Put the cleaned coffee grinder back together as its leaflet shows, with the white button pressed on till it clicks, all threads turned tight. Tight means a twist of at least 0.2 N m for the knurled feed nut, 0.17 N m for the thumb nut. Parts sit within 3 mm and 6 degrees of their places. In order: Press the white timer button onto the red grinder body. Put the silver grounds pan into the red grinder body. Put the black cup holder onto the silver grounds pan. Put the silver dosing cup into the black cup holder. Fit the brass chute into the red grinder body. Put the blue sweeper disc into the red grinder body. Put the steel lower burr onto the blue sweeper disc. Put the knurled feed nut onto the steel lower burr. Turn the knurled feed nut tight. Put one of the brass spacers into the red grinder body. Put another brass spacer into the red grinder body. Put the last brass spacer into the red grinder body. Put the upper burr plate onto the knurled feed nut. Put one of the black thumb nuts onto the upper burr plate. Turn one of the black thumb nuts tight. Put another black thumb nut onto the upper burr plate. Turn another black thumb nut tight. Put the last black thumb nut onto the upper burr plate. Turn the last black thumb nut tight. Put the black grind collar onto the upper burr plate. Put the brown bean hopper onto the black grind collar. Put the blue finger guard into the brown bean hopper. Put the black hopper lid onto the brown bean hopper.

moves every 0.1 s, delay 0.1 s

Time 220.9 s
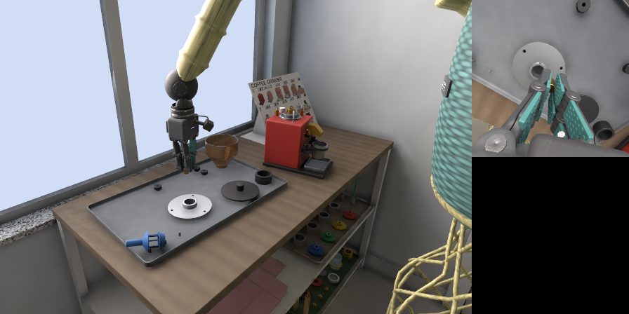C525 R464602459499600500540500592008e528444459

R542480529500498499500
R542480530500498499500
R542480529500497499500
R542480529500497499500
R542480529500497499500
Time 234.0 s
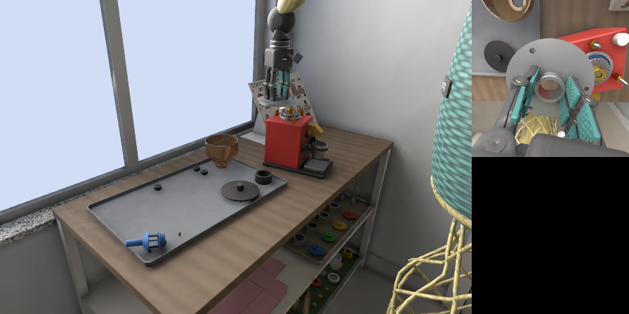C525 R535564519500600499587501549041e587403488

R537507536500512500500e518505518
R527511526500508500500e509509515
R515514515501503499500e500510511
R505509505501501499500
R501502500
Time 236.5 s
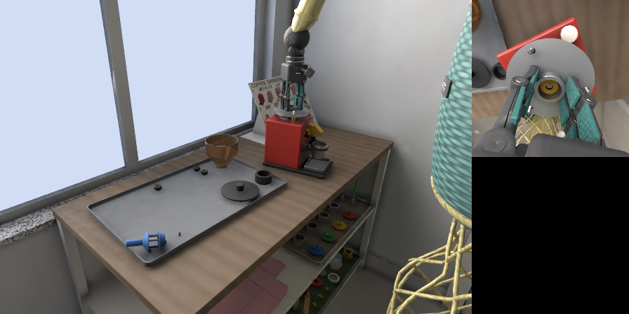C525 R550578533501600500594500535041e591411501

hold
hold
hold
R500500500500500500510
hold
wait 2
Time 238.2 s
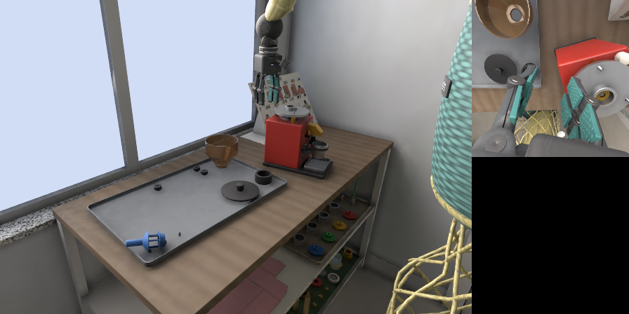C525 R523570521501600500587499549044e579409490

R455520478500492501500e470522497
R457522479500492501500
R458523480500492501496
R457523480500493501500
R456522479500493500500
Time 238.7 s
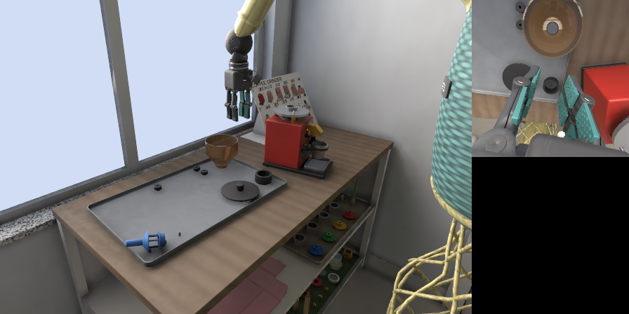C525 R498582509501600500578499562039e561421486

R457522480500492501500
R458523480500492501496
R458524481500492501500
R457524480500492501500
R458525481500493501500
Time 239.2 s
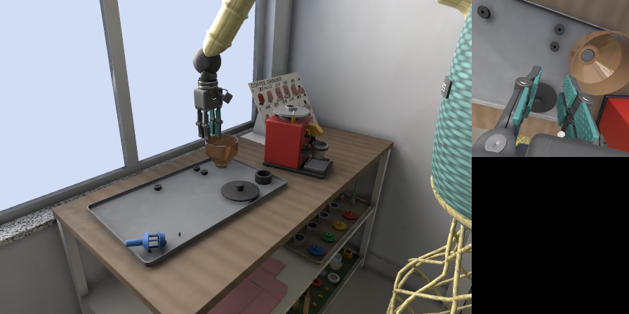C525 R475594498501600500568499573035e544437480

R458525481500493501500
R459526481500493501500
R459527481500493501500e478539491
R460528482500493501500e479542491
R459528482500493501500e480543488
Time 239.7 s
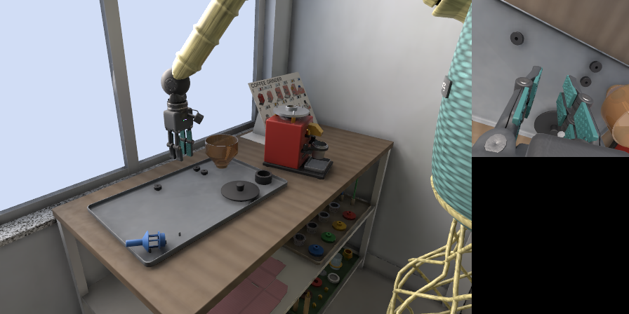C525 R451609487501600500558500582035e530457475

R460528482501493501500e481545486
R462527482501493501500
R472526487500495501500
R484522493
R494513498
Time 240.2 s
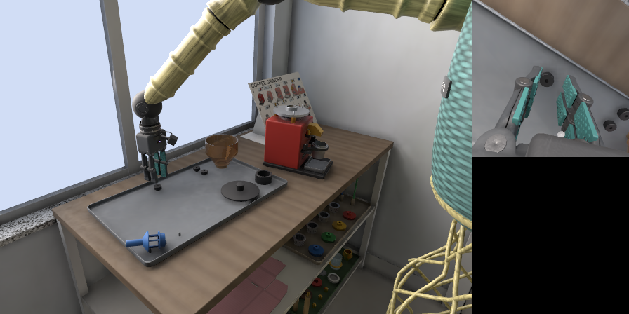C525 R433624478501600499549500587035e520482468

R499504500
hold
hold
hold
R502501500
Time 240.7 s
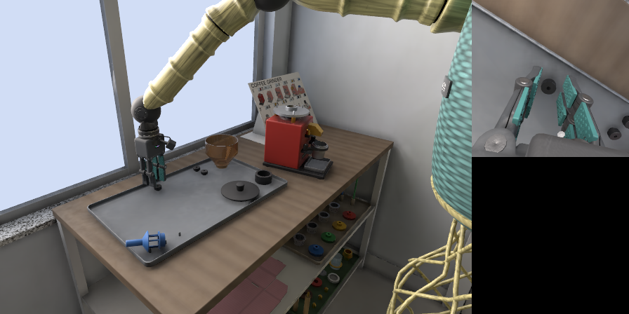C525 R432626478500600500549500587035e519486467

R503501498
R504501497
R504501497
R504502498
R503502499
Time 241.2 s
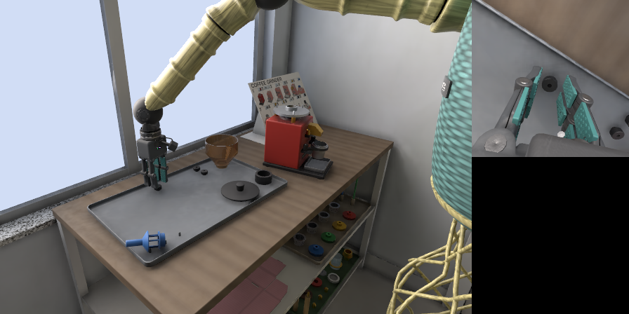C525 R433627477500600500549500587035e519485467

R502503499
R501504499
R501505499
R500505499
R500504500
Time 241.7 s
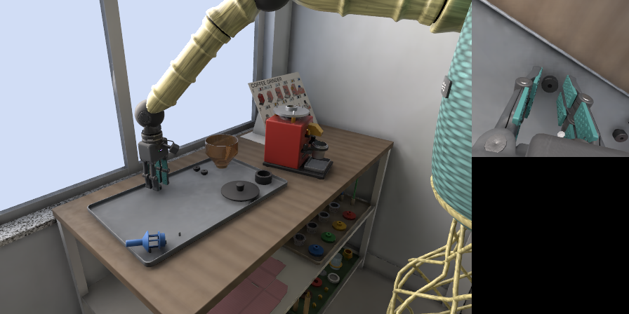C525 R434629476500600500549500587035e519486467

R500504500
hold
hold
R500500500500500500477
hold
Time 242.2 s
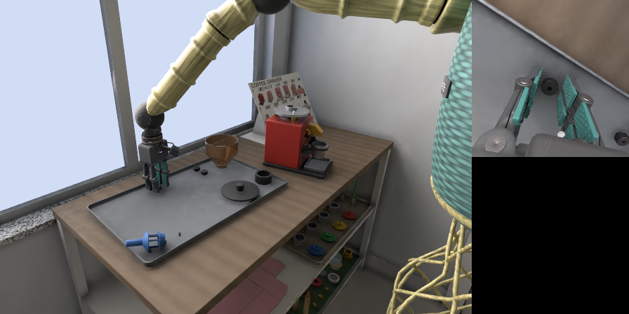C525 R434631476500600500549500587035e519487467

hold
hold
hold
hold
R503490501
R507480504
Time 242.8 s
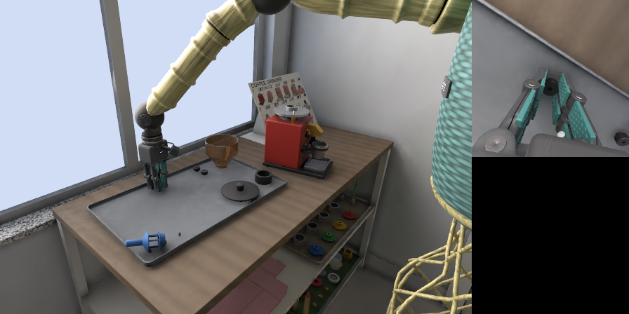C525 R434631477500600500549500587020e519488467

R519472511
R531470518
R537468522
R539468523
R539468524
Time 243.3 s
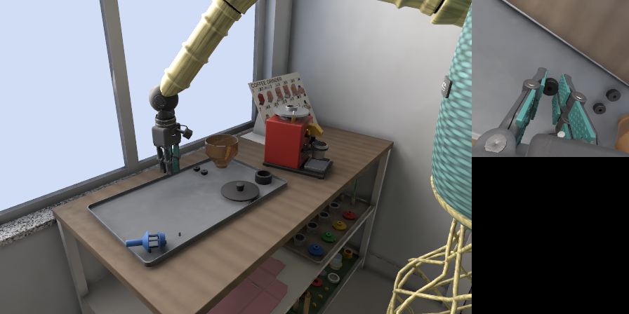C525 R446617484499600500549500587020e525468473

R538468523
R538469523e528463521
R539470524
R541471525
R541472525
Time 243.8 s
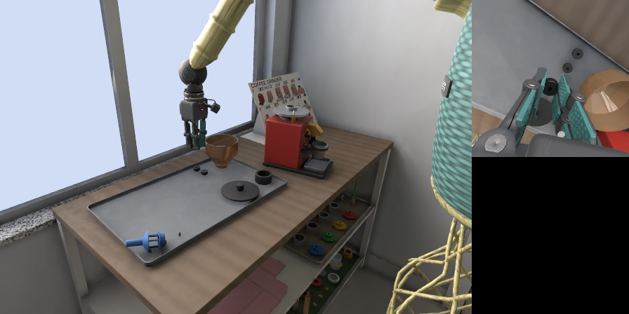C525 R467600497499600500548500587020e540446483

R541473525
R542474525
R543476526
R542476526
R542476526e540478519
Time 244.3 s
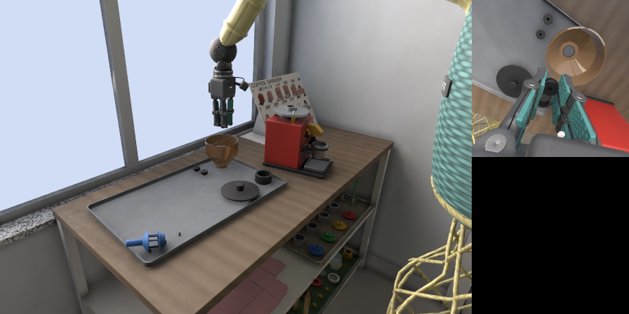C525 R490585510499600500548500587020e558429492

R542476526500499499500e542480518
R543477526e541481515
R543478526e541482513
R543480526e541484513
R544484527e540487513
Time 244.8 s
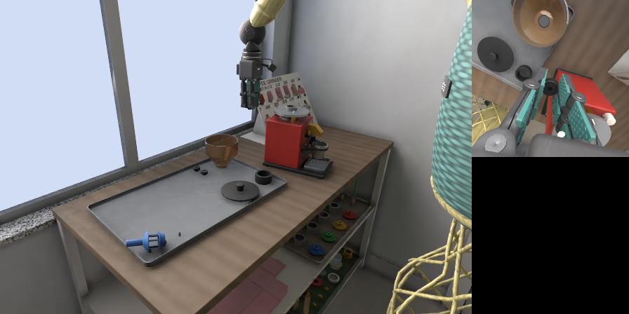C525 R513572525499600500548500588020e581417501

R545490528e538491513
R544497527e534496513
R532506519500500499500e520502511
R518512511e505506508
R507510505e498505504
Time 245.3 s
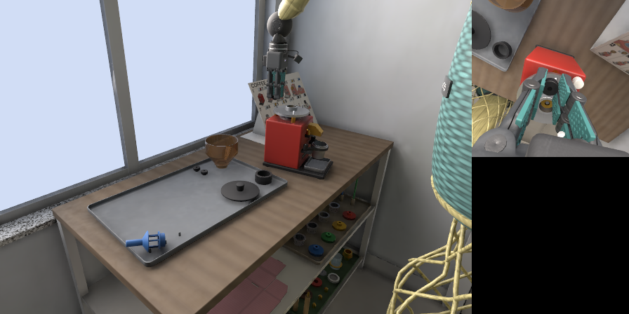C525 R536569539499600500548501588020e601414509

Re498502501
R500498499500500500500
hold
R500500499
R498502499
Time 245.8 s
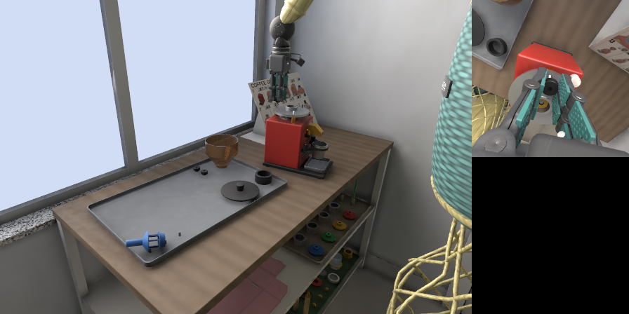C525 R538571540500600500548500588020e601415510

R498503498
R499503499
R500504499
R500504499
R500505500
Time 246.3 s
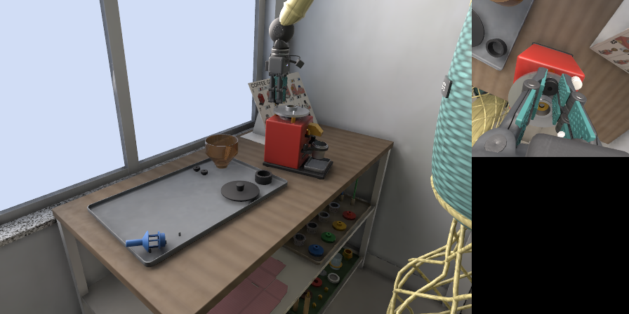C525 R537573540500600500548500588020e600416510

R500505500
R500504499
R500503499
R500503499
R500499499
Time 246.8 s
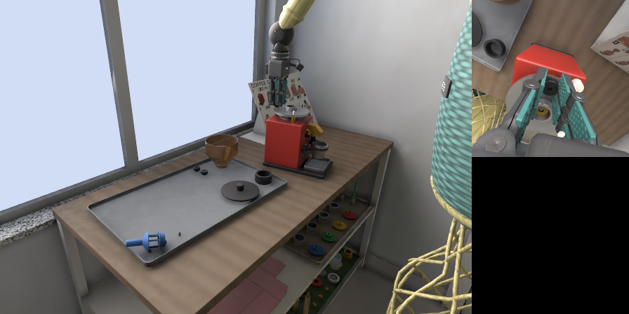C525 R537575540500600500548500588020e598418511

hold
hold
hold
hold
hold
R500499499500523500500
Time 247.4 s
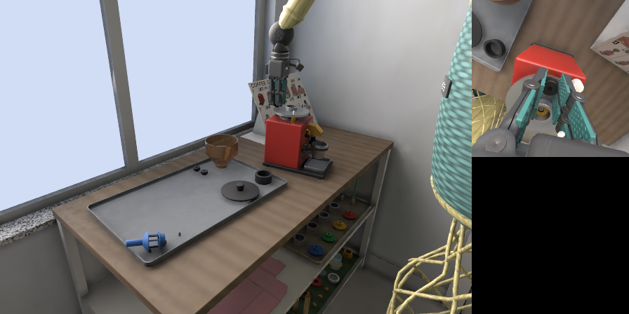C525 R537575540500600500548500588020e598417511

R500499500500547500500
R500499499501556500500
R500499499501556500500
R500499500500556499500
R500499500500556499500e471497476
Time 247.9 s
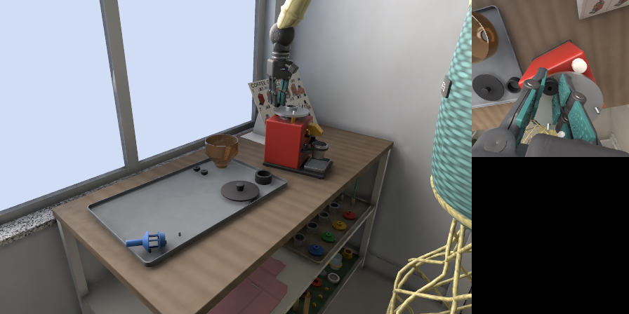C525 R537576540499600500598501519020e586414501

R500499499501556499500
R500498499501551499510
R500497499500531499509
R500495500500507500500
R501497500501477500500
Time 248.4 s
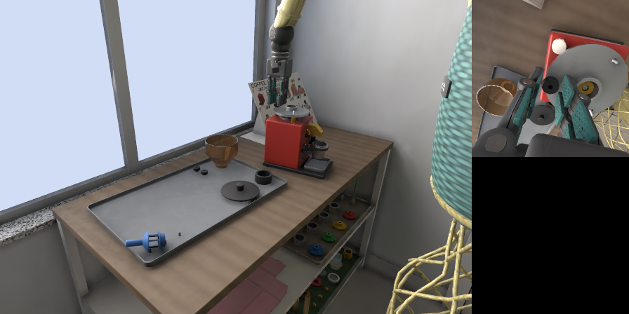C525 R537575540500600500581500441029e573413490

R501499500501453500500
R501500500500443499500
R500500500500441499500e532503527
R499500500500441500500
R500500500500442500500
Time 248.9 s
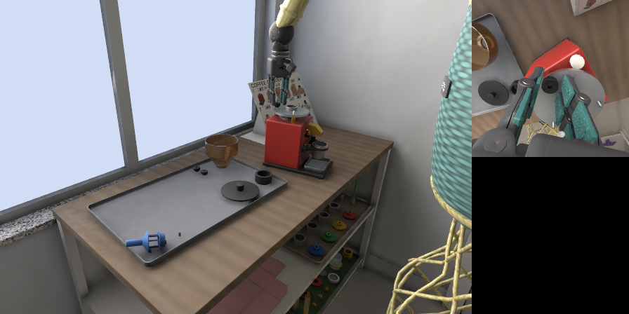C525 R537574540500600500596500529029e584413499

R501500499500442500500
R500500499500442500500
R499500499500442500500
R500500499500442500500e536517528
R500500500500442500500
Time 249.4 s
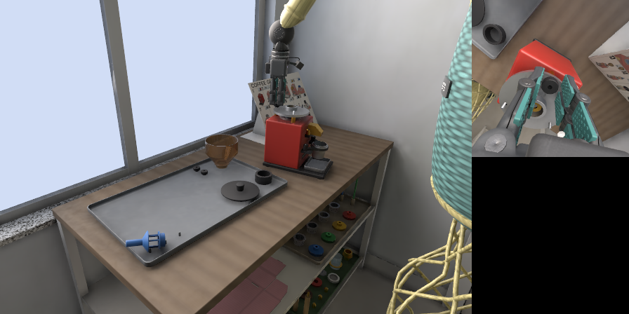C525 R537574540500600500515500599029e602418513

R500500500500443500500
R500500499500443500500
R500500499500442500500e532525524
R500499499500443499500
R500500500500444499500e525525519
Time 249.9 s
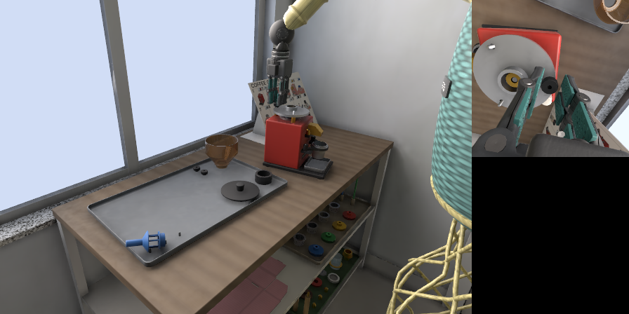C525 R537574540500600500418500557029e621430527

R499500499500446500500
R500500499500447500500
R500500499500447500500e519521512
R500500499499447500500
R500501499499447500500e515520510
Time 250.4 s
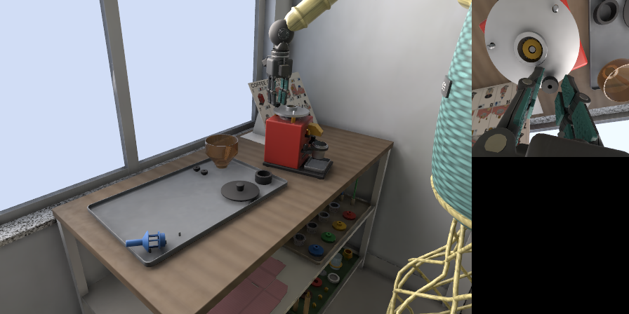C525 R537574540500600500409500459029e632442535

R500502499500447500500
R500502499500456500500e509515507
R499501499500476500500
hold
hold
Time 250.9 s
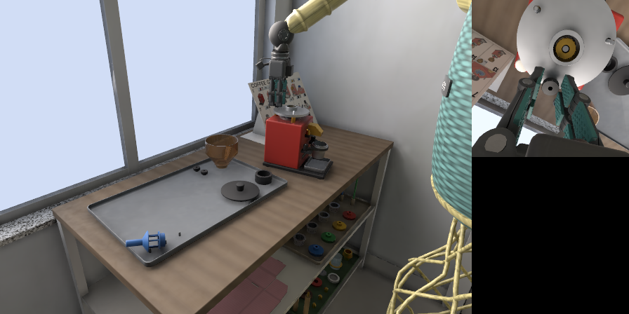C525 R537575540500600500459500409029e638450539

R500499499
hold
hold
R500499498
hold
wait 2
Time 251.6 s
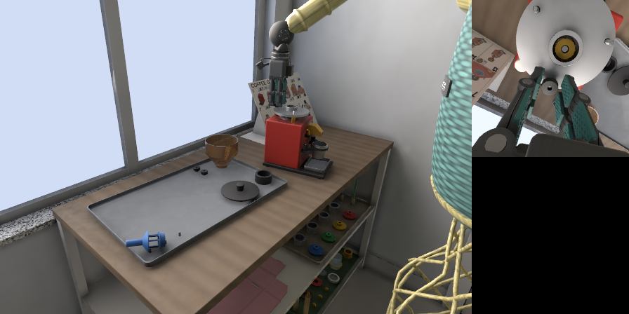C525 R537575540500600500459500409029e638450539

R500499499500500500483
hold
R500500500
hold
R500500499500508500500
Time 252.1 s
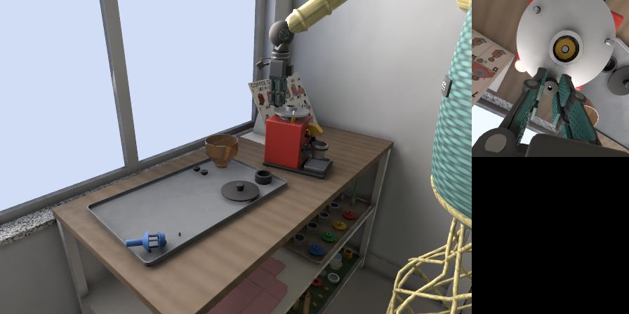C525 R538575540500600500459500409020e638450539

R500500499500528500500
R499500499500544500500e490487494
R499500499500551500500
R500500499500553500500e487483491
R500500499500553500500e486484491
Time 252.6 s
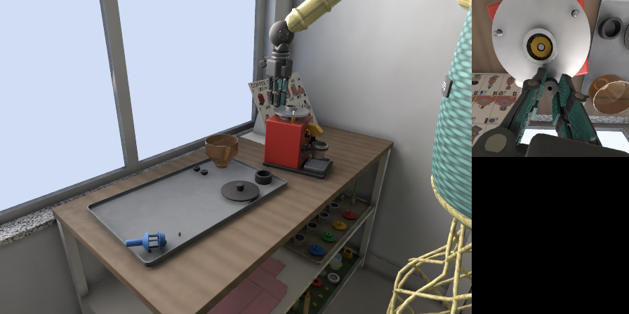C525 R538575540500600500410499455020e634445537

R500500499501553500500
R500500499500554500500e479479487
R499500499500555500500
R500500499500556499500e475478483
R500500499500557499500
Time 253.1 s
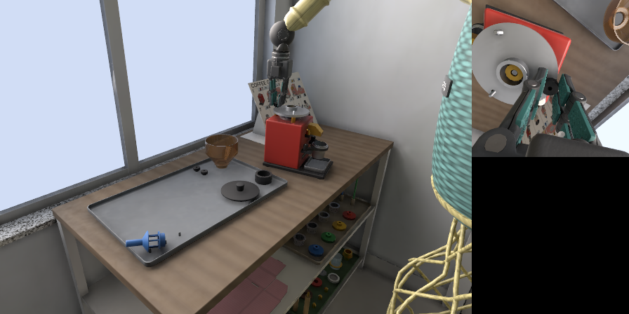C525 R538575540499600500416500554020e624434530

R500500499500558499500
R500499499500558499500e466477476
R500499499501558499500e466479475
R500499499500558499500
R500499499500558499500
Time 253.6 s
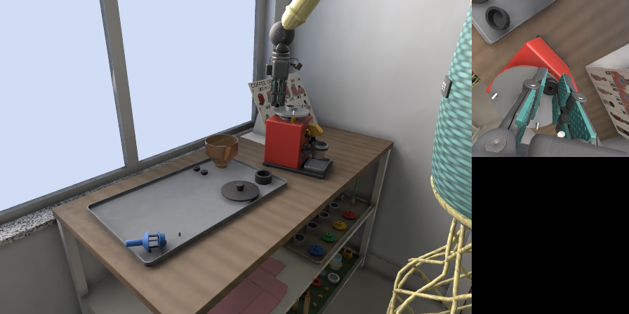C525 R537575540499600500512500599020e608422518

R500499499500558499500
R500499499500558499500
R500499499500558499500
R500499499500559499500e468493474
R500499499500559499500
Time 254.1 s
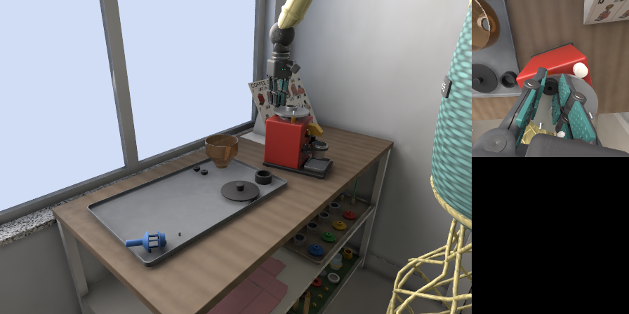C525 R537576540499600500594501533020e589415504

R500499499500558499500
R500499499500557499500
R500497499501544499510
R500495499501521499509
R500494499500492499500
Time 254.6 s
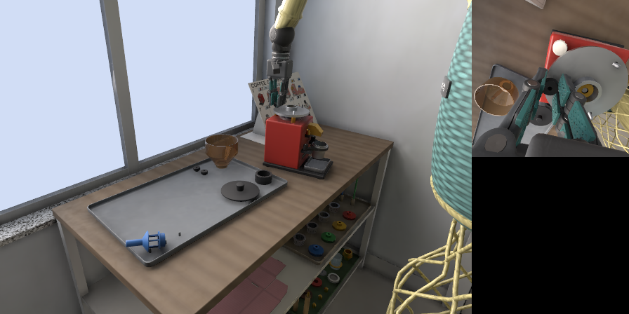C525 R537576540500600500581500442020e574414491

R500494499500463500500e522497516
R500494499500446500500e531497523
R500494499500441500500e533499525
R500496498500440500500
R500500499500441500500
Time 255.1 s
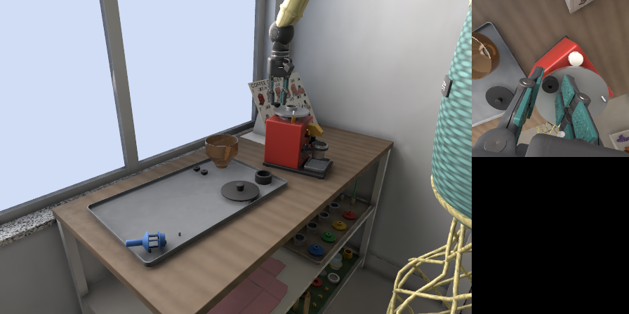C525 R537574540500600500598500518029e584413498

R500502500500442500500
R500501500499442500500
R500500499499442500500e537515529
R500499499500442500500
R500500500500442500500e535518527
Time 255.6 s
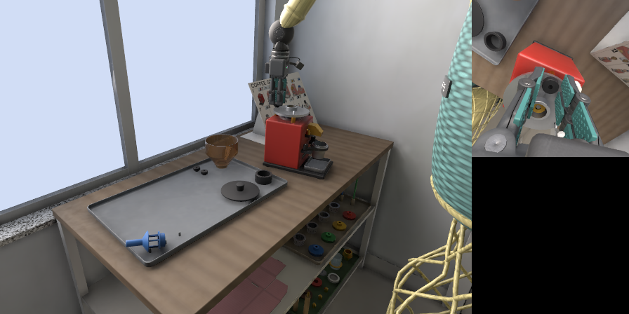C525 R537574540500600500526500597029e602418513

R500500500500442500500
R500500500500442500500e533523525
R500500499500442500500
R500500499500443500500e529525521
R500500499500444500500
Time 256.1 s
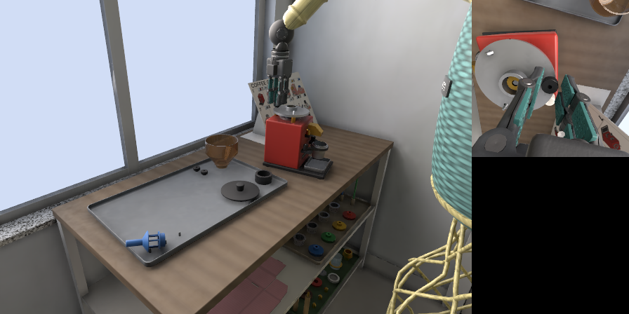C525 R537574540500600500425500566029e620430527

R500500499500445500500
R500500499500446500500e521522514
R500500499500447500500
R500500499500447500500e517521511
R499500499500447500500
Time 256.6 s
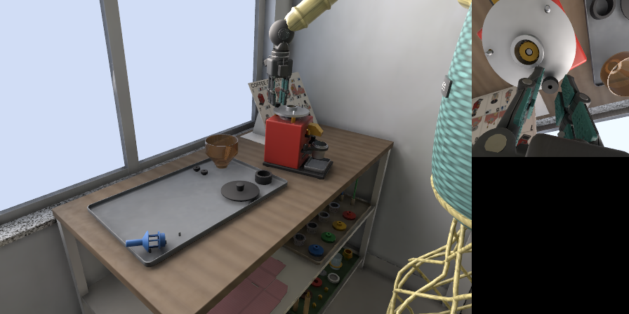C525 R538574540500600500405500468029e632442535

R500502499500447500500e512519509
R500503499500449500500
R500502499500466500500
R500501499500487500500
hold
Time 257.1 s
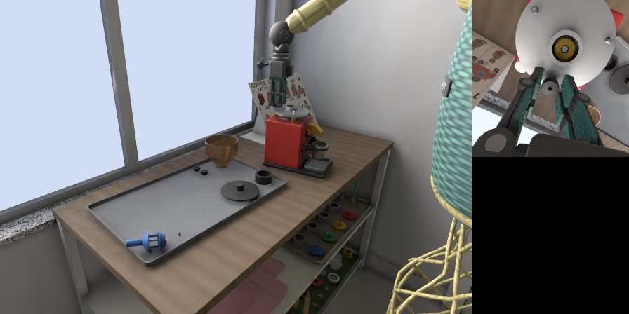C525 R538576540500600500458500409029e638450539

R499499499500500500500
hold
R500500499500500500483
hold
hold
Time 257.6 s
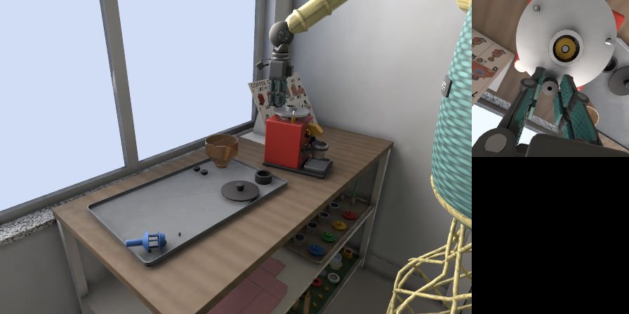C525 R537576540500600500459500409020e638450539

hold
R500499499500502500500
R500499499500518500500e498498499
R500499499500538500490
R499499499500548500500
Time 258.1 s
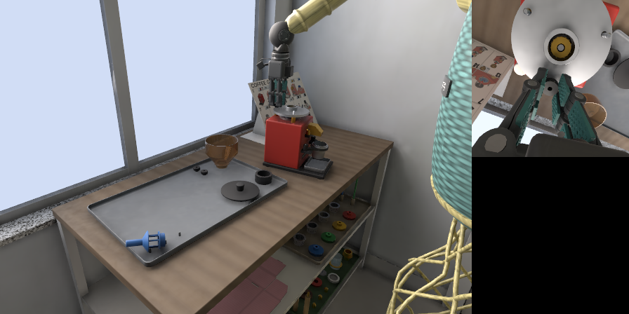C525 R538576540500600500442500419020e637450539

R499499499500552500500e488485493
R499499499500553500500
R500499499500553500500
R500499499500553500500e484480488
R499499499501554500500
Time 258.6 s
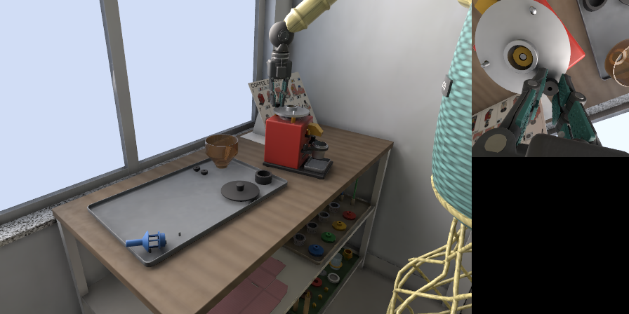C525 R538576540500600500400500505020e630441534

R500499499501555500500e479479485
R499499499500557500500
R500499499500558500500
R500499499501558500500
R499499499501558499500e467477476
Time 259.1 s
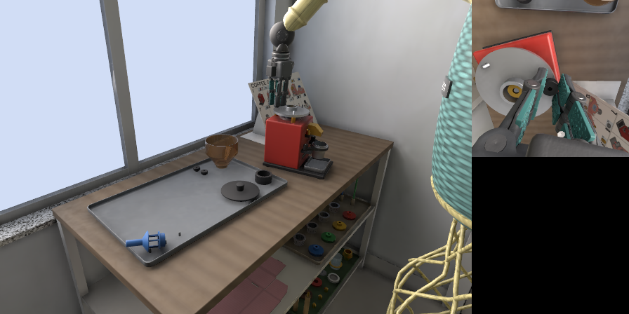C525 R538576540499600499457500590020e618429526

R499499499500558499500
R500499499500558500500
R500498499500559499500
R500498499500559499500
R499498499500558499500e466489474
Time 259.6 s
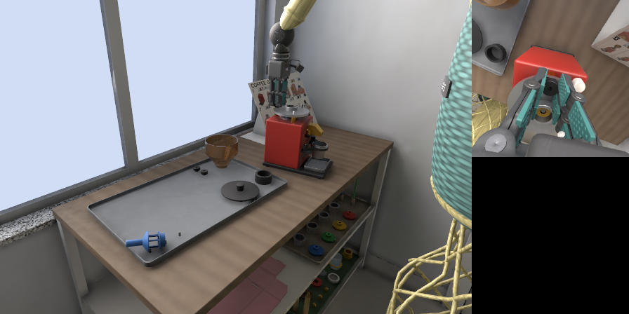C525 R537576540499600499563501578020e600418512

R500498499500558499500
R500498499500558499500
R500498499501558499500
R500498499501558499500e470497474
R500497499500554499510
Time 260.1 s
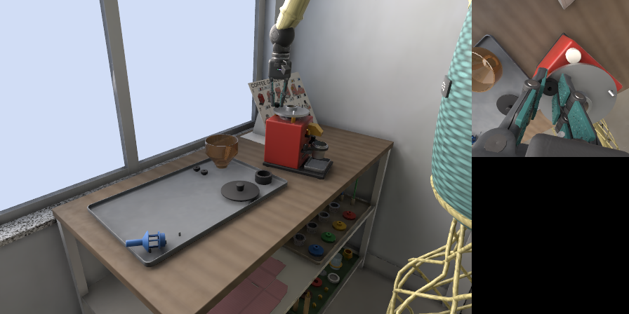C525 R537576540499600500597501477019e582414498

R500495499500533499509
R500493499500507499500
R500496499500476500500
R501499500500452500500
R501501501500443500500
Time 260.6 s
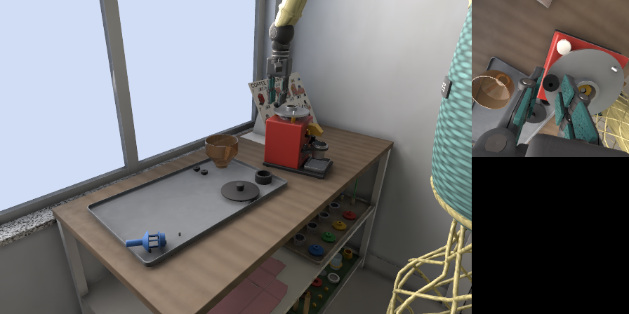C525 R537574540499600500593500464029e578413493

R500501500500442500500
R500500499500442500500e531506526
R500499499500442500500
R500500499500442500500e533510527
R500500500500442500500
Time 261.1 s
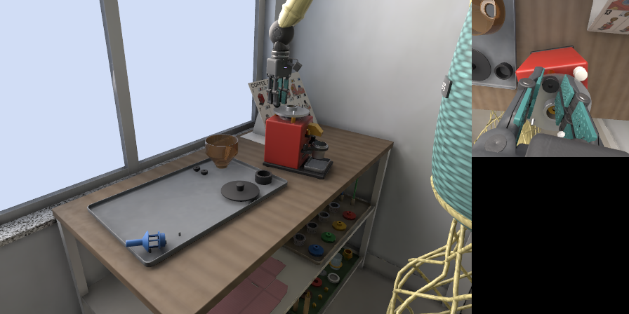C525 R537574540500600500574500568029e594415507

R500500500500442500500
R500500499500442500500e535518527
R500500499500442500500
R500500500500442500500
R499500500500442500500e532524523
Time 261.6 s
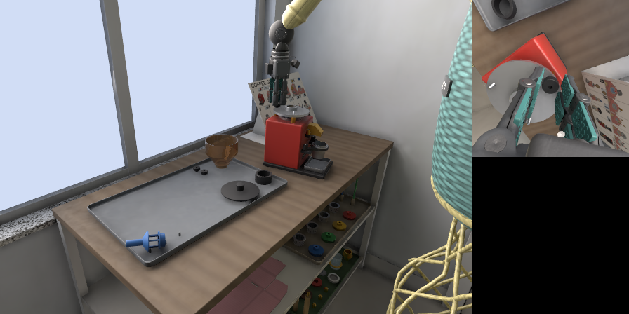C525 R538574540500600500471500596029e612424521

R499500499500442500500
R500500499500443500500
R500500499500445500500e525524517
R500500499500446500500
R500500499500446500500
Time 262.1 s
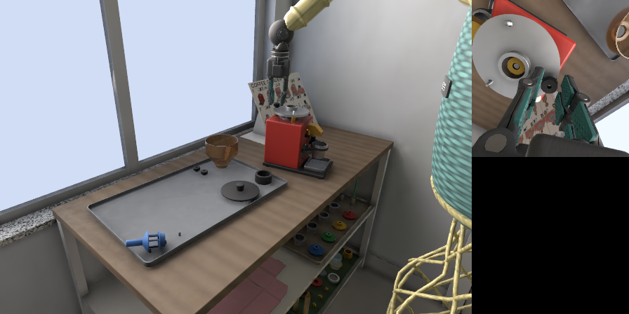C525 R537574540500600500402500519029e628437532

R500500499500447500500e517520511
R500500498500447500500
R500501499499448500500e513519509
R500502499500449499500
R500504499500456500500e507515506
